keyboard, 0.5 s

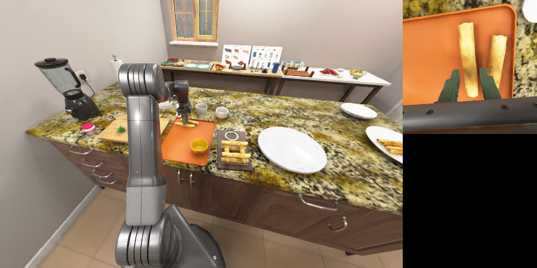R -104 526 707, 0 100 0, 25 0 97, 31. Base. Head -42 42. Camera 643, 0 67 74, 100 0 0

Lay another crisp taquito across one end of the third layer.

> a4 f10 s1 q1
